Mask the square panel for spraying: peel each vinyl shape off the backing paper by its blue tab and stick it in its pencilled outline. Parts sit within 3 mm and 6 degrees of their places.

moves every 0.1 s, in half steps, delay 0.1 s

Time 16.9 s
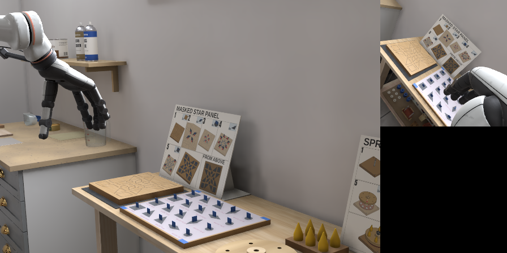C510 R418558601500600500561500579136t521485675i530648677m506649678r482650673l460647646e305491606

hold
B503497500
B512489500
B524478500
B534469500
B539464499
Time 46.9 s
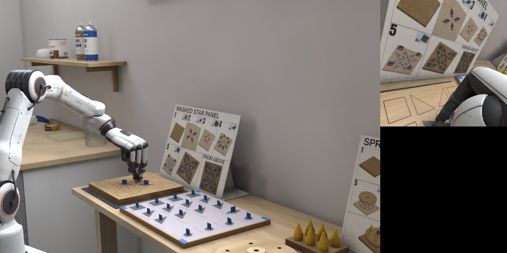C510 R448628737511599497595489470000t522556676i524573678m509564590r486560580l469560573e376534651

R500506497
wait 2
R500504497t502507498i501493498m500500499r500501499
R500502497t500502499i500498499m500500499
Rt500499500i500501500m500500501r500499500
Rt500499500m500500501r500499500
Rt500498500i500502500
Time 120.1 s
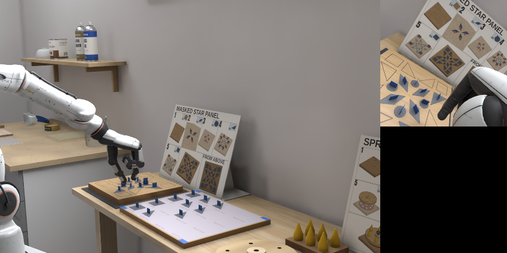C510 R446620702510599505589489544004t522548677i522585678m509562606r486557593l469555584e357520601

R611500445
R604498447
R593498451
R586498455
R581500459
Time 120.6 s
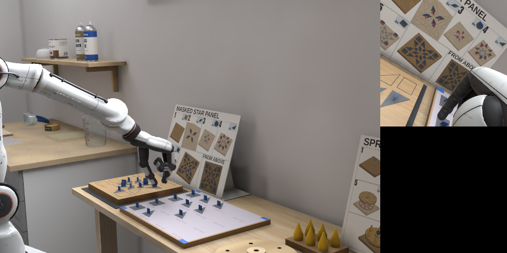C510 R473620688509599506589489544004t522548677i522585678m509562606r486557593l469555584e363520608

R583500458498502499500
R585500457
R590502454
R594510452501500498500
R601518450
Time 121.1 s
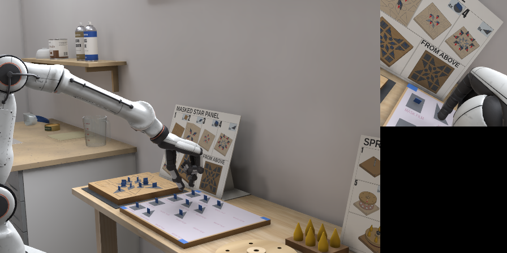C510 R497621677509599505589490544004t522548677i522585678m509562606r486557593l469555584e375521613

R597524452
R585524457
R564518465
R541510477
R519504490
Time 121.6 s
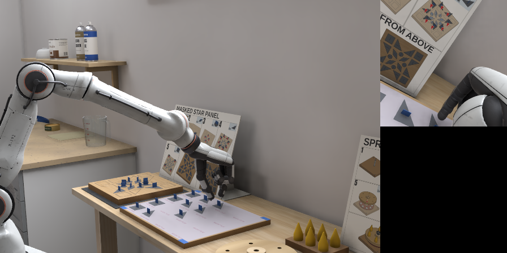C510 R520627665508600506589490544004t521548677i522585678m509562606r486557593l469555584e394527616

R504500498
hold
hold
hold
hold
R497498500
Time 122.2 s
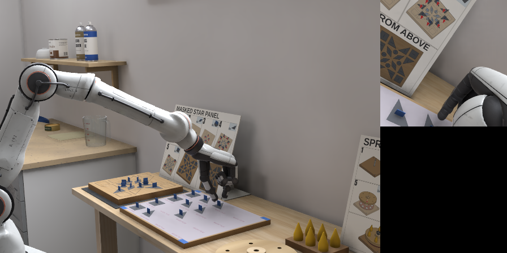C510 R521627665509599506589489544004t521548677i522585678m509562606r486557593l469555584e395528616

R494496500
hold
R497498500
hold
hold
R497508500t500505500i501495500
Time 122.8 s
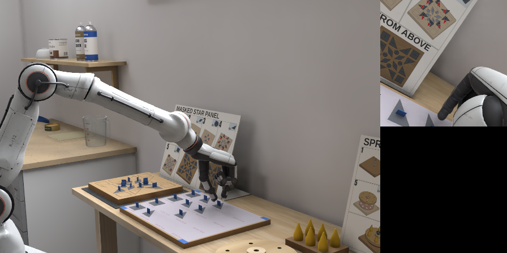C510 R521627665509599506589489544004t521548677i522585678m509562606r486557593l469555584e395528616

R496518499500502500500
R496518499t500505500i500494500
R496510499t500505500i500494500
R497506500t500505500i501494500
R498502499t500505500i501495500
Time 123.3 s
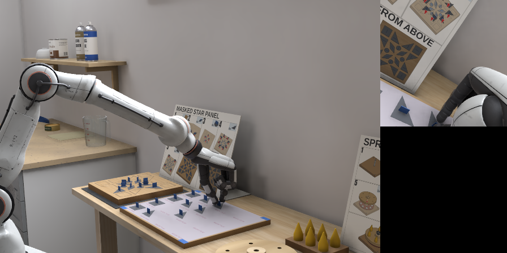C510 R520631665509599506590489543000t522554677i523578679m509562606r486557593l469555584e396528616

Rt500503499i501496499m500500499
Rt501506497i501493497m500500496r500500497l501501498
Rt501510496i502490496m500499495r500500496l501501496
Ri501491496m500500495r500500496
R497496500i501491497m500500495r500500496l501501496
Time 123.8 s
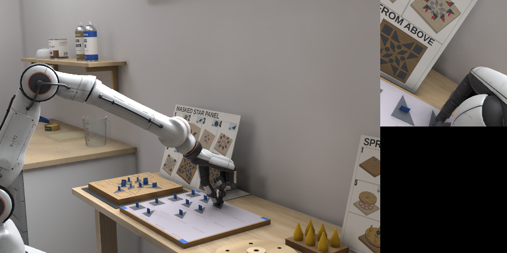C510 R520631665509599506590489543000t522557676i524574678m509562602r486557591l470556582e396528616

R497494500m500500496r500500496l501501497
R498488499m500500496r500501496l501501497
R497480500498502499500m500500496r500501496l500501497
R489466504500506497500m500500496r500501496l500501497
R475456513501510498500m500500496r500501496l500501497
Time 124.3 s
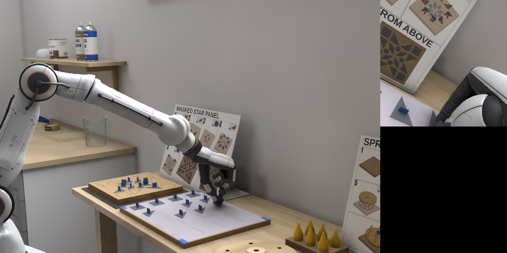C510 R520629665510599505590489542000t522557676i523574678m509562595r486558585l470558577e395528616

R456460523500510500500
R440468536499508502500m500501497r499502498l500501498
R431482541499506502500
R427492542500506500500
R424500543500506500500m500501499r500501499l500500499
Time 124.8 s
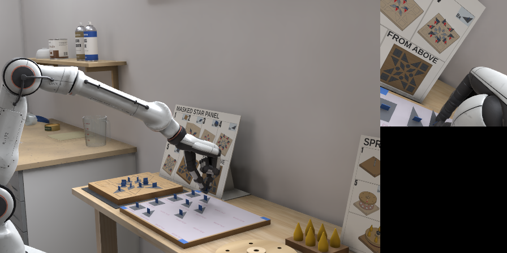C510 R510620671511599505593488536000t522557676i523574678m509563590r486560581l469559573e383523615

R425498544499506502500
R424498545500506503500
R425498544500508503500
R424500543500512503500
R425500544499516502500
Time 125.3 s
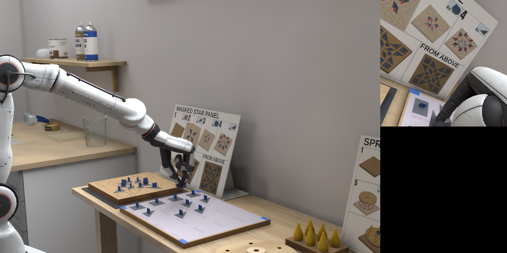C510 R488620684511599504595488529000t522557676i523574678m509564589r486561580l469559572e371521613

R425500544499522502500
R425500544500530503500
R425500544500536503500
R425500547500538503500
R425500547500540503500
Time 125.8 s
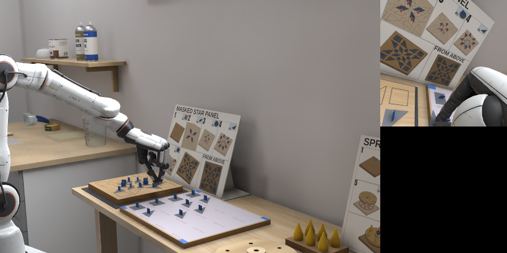C510 R468620696512599501599488505000t522557676i523574678m509564589r486561580l469559572e367520614

R425500547500542503500
R425500544499544504500
R424502545499546504500
R424504545499546504500
R427504545498546506500
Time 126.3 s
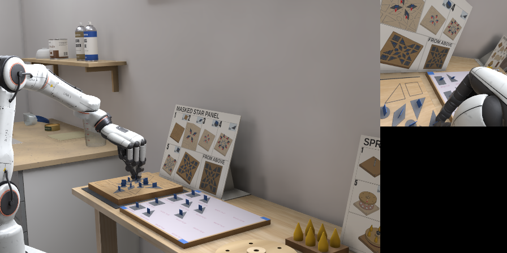C510 R447619709512599498593488465000t522557676i523574678m509564589r486561580l469559572e369523627

R425508544498550506500
R428512544499552504500
R435516539499554504500
R446516532500556506500
R463514521500548506500
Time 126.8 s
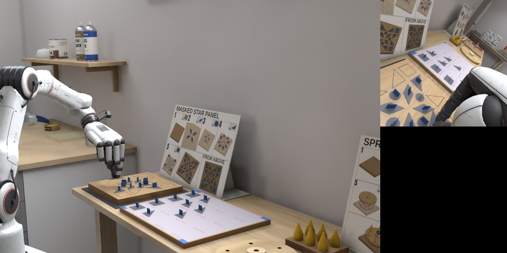C510 R428621721510599492567488427000t522557676i523574678m509564589r486561580l469559572e371532650

R478510513500540506500
R492504503499522504500
R498502499500508503500
hold
R500500497500500503500
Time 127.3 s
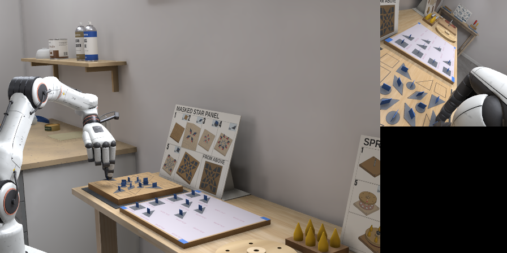C510 R423623724506599490543488411000t522557676i523574678m509564589r486561580l469559572e374540660

hold
hold
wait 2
R501498496
R504498495
hold
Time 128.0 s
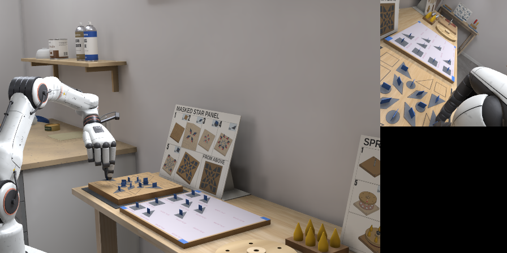C510 R422623724505599490543489411000t522557676i523574678m509564589r486561580l469559572e375540660

hold
hold
R501510498503498500500
R502520501
R501522498
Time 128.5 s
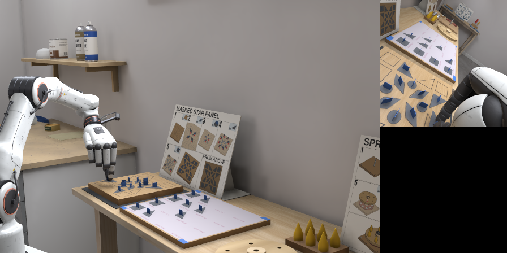C510 R423624724505599491544489411000t522557676i523574678m509564589r486561580l469559572e375540660

R501518498501500498500
R501514498
R500508497
R500506497
R500506497
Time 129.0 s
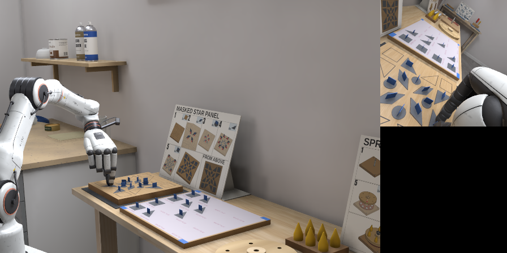C510 R423629724506599491544490411000t522557676i524574678m509564589r486561580l469559572e375540661

hold
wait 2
Rt501504499i501495499
R500502497t500499500i500499500
Ri500501500
Rt500498500i500501499
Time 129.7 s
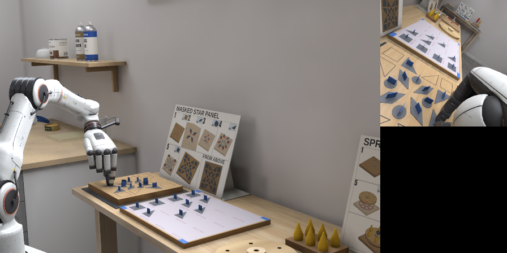C510 R423629725506599491544490411000t521557676i523575679m509564589r486561580l469559572e375540661

Rt500497500i500502499
Rt500496500i499503499
R501500496t500490501i499508500m500499506r500499502l501498504
R501496496t500489501r500497509
R500490497t500488502m500498510r500499507l501497508
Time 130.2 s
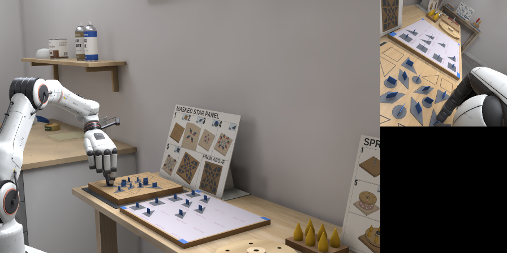C510 R423630725506599491544490411000t521555675i523580678m509563591r486560580l469559573e375540661

R501484496500502500500t500495501m500500506r500499503l500499505
R505470488500512500500t500502500m499502505r500500503l500500504
R511460478500526500500m499500503l501500502
R526462454500540500500t500503500m500500503r500500503l501500502
R542472430499550502500m500500503r500500503l501500502
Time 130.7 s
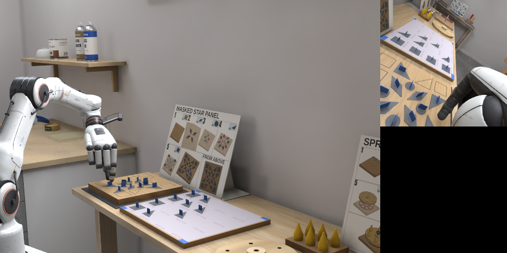C510 R424625723505599491538490408006t521546677i523585678m509563601r486558589l469556581e376540660

R550484411499554502500t500501500m500500503r500500503l500500502
R555494402499556502500
R557500396499558502500m500499501r500499502l501499501
R557500396499556502500l501499501
R556500395499556502500
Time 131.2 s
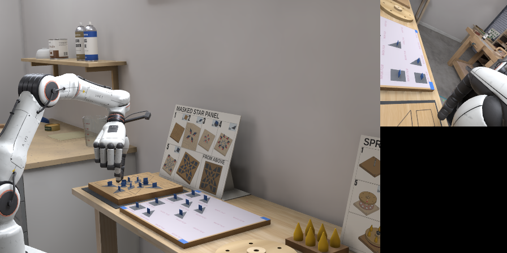C510 R437620700500600490487490401004t521548677i523585678m509562605r486558593l469556584e386537652

R556500395496556502500
R556500398496556502500
R556504398497556500500
R555512399499554502500
R552518402499552502500
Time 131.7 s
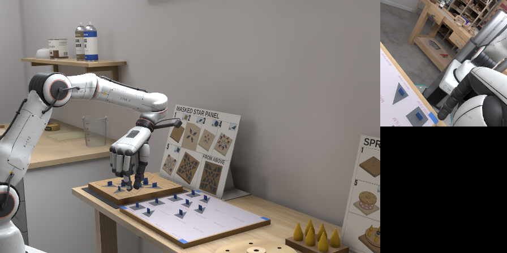C510 R452620673493599491439489422003t521548677i523585678m509562605r486557594l470555585e398536640

R546522413498550499500
R537522429498544499500
R523518451500530500500
R516510469500516500500
R506502484498506499500
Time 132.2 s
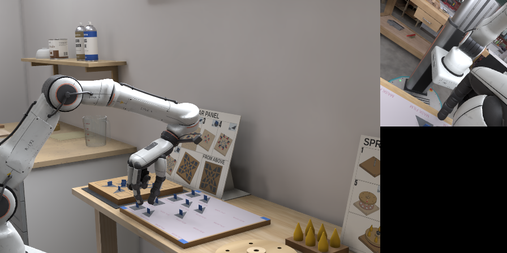C510 R462626653489599494413488452003t521548677i523585678m509562605r486557594l470555585e408538630

hold
hold
hold
hold
hold
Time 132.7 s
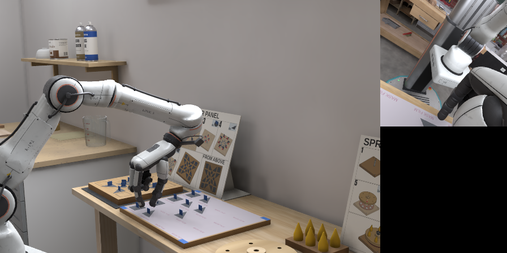C510 R464627650489599494411488456003t521548677i523585678m509562605r486557594l470555585e409538629

R497498500
hold
R497500500
hold
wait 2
R500508500t500505500i500496500
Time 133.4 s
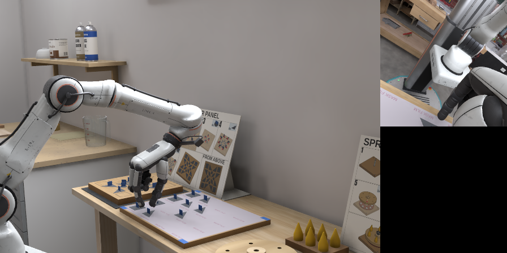C510 R464627651489599494411488456003t521548677i523585678m509562605r486557594l470555585e408538630

R504518501501500498500
R503518500t500505500i500495500
R500510500t500505500i501495500
R498504499t500505500i501495500
Rt500505500i501495500
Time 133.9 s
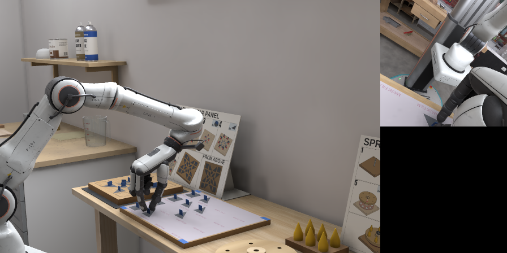C510 R464630651490599495411488456000t522555677i523579678m509562605r486557594l470555585e410539630

Rt500502499i500498499
Rt500505498i500495498m500500498r500500498l500501498
Rt501509497i501492497m500499495r500500496l501500496
Rt501509497r500500496l501501496
R498496499t501509497i501491497m500500495r500500496l501501496
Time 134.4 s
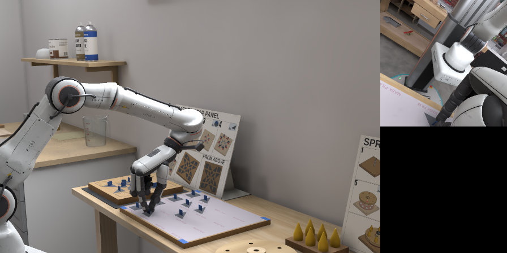C510 R464631651490599495411489456000t521558676i523576678m509562603r486557592l470556583e410539630

R498494499t501509497m500500495r500500496l501501496
R498488499m500500496r500500496
R497482500500496500500m500500496r500501496l500501497
R496468507500482500500m500500496r499501496l500501497
R493458520500466500500m500500496r499501496l500501497
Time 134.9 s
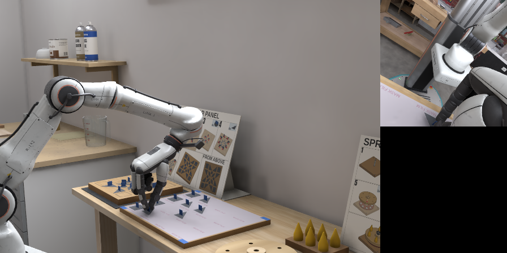C510 R464629651490599495411489455000t521558676i523575678m509561595r486557585l470557577e409538630

R489460541498452499500m500501496l500501497
R484470555498444499500r500502498l500501498
R482484564500440500500m500502498r500502498
R482494567500440500500
R481498571500440500500m500501499r499502499
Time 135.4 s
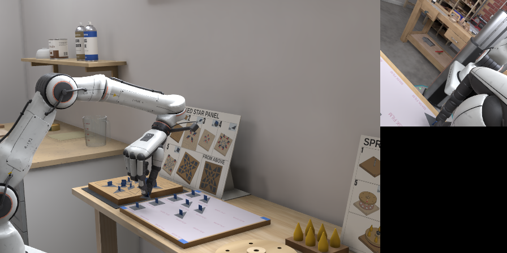C510 R462620662493599491439489421000t521558676i523575678m509563590r486559580l469559573e401536637

R481498568500440500500
R481498568501440498500
R481496568501440498500
R482496567501442498500
R482498567501442498500
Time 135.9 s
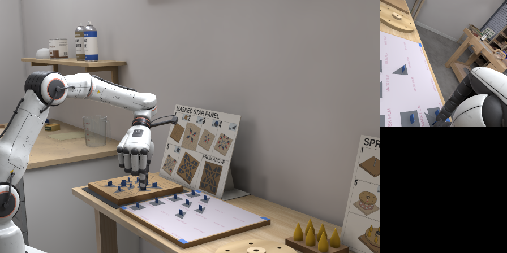C510 R458620681499599489492489401000t521558676i523575678m509564589r485561580l469559573e392535644

R482498567501440498500
R482498567503440500500
R484498565503442500500
R482498567504440498500
R482496564504440498500
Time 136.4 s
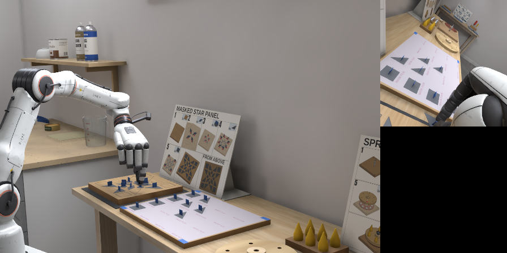C510 R454620700504599489547489412000t521558676i523575678m509564589r485561580l469559573e382533646

R482496564503440500500
R484498565503442500500
R485498566504440498500
R485496564504440498500
R483496562504440501500
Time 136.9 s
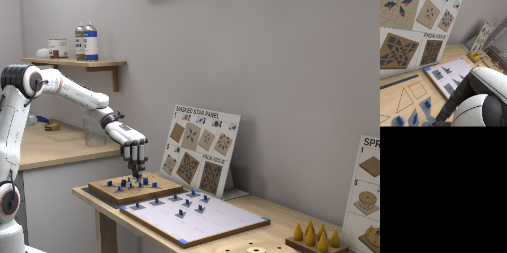C510 R449620719509599494587489452000t521558676i523575678m509564589r485561580l469559573e375529643

R485498564504440501500
R486498562504440498500
R485502564506440500500
R486506562504442501500
R490510555504444501500
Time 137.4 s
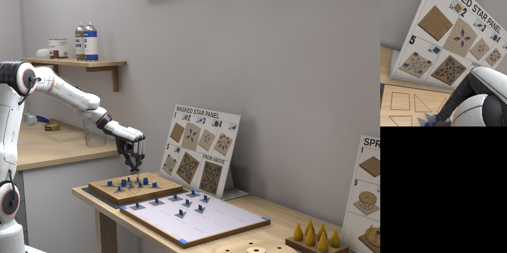C510 R445620736511599499599489501000t521558676i523575678m509564589r485561580l469559573e372527638

R492510543504450501500
R495506527506466500500
R498502517506482500500
R502500504504494501500
hold
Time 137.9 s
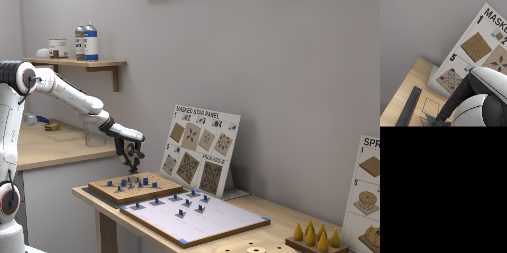C510 R442624750510599504590489543000t521558676i523575678m509564589r485561580l469559573e373527637

hold
hold
hold
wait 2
R501498496
hold
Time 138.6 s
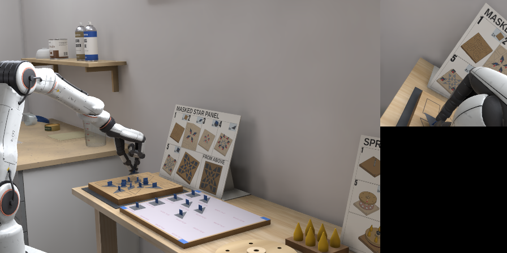C510 R443624750509599505590489543000t521558676i523575678m509564589r485561580l469559573e373526637

hold
hold
R500508497500498500500
R500518494
R500522494500498500500
R500518497
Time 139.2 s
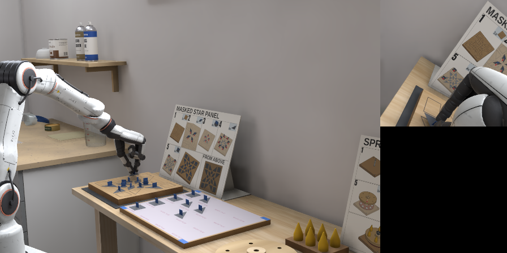C510 R443625749509599505589489544000t521558676i523575678m509564589r485561580l469559573e373527637

R500512497
R500508497
R500506497
R500506497
hold
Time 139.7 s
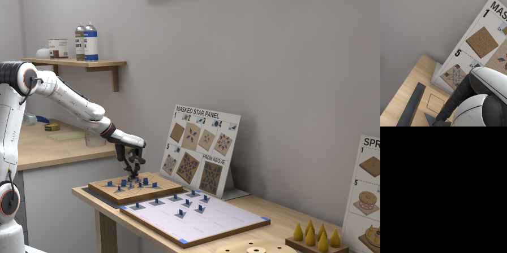C510 R443629749509599506589489544000t521558676i523575678m509564589r485561580l469559573e374527638

R500506497
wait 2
R500504497t501504499i501495499
R500502497t500499500i500499500
Ri500501500
Rt500498500i500501499
Rt500498500i500502500
Rt500497500i499503500
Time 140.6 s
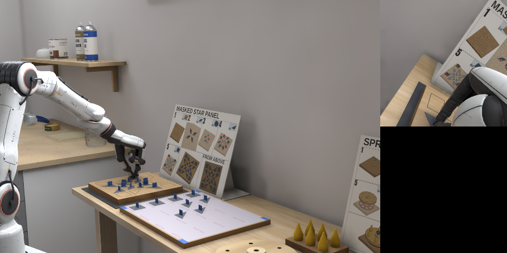C510 R443630749509599505589489544000t521556676i523577678m509564589r485561580l469559573e374527638

R500496497t500492500i499507500m500498504r500499502l500499502
R500494497t500491500m500499505r500497509l501497508
R500488497m500498510r500499507l500499506
R503482497t500498500m500500507r500499503l500499503
R507470492t501501500m500500504r500500503l500500502
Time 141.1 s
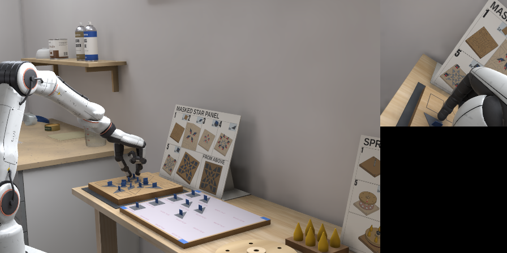C510 R443628749509599505589489544004t521547676i522584678m509562598r486559587l469557579e373527638

R514462483m500500503
R534464463m500500503r500500503l501500502
R555474442m500500503r500500503l501500502
R574486424m499500503r500500503l501500502
R585494410m499500503r500499502l501500502
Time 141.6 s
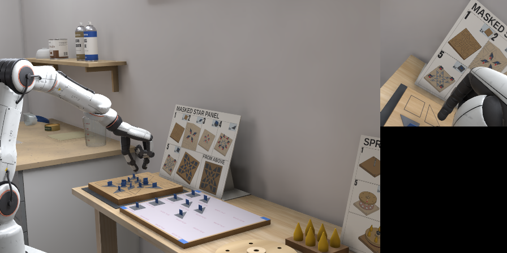C510 R452621740509599506589489545003t522549676i522584678m509562603r486558591l469556582e373525632

R591498407r500499502
R591498407m500500501l500499501
R589498405l500499501
R589498405
R591498407
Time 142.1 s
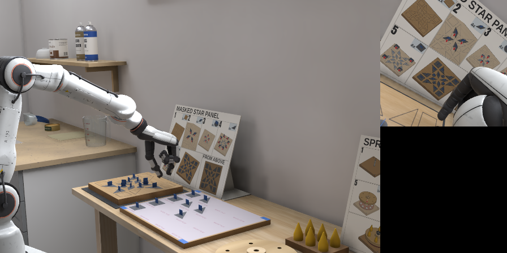C510 R474621717509599506589490545003t522549676i522584678m509562605r486557594l469556584e376523623

R591502407498502499500
R584510414
R578516419
R575522422
R570522428
